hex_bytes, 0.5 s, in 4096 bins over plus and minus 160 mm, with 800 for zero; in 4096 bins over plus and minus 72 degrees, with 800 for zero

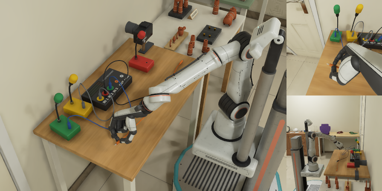R -108 1208 985, -21 84 -51, -79 16 59, 0, tips 25 53 155, 26 77 157, 9 64 89, -14 60 79, -31 59 72. Base. Camera 1266, 0 69 73, 100 0 0

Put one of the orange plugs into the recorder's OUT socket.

9BE71C6968C895EAA5FFF8108457DA8147BA7D2800800800800800800800800800800800800
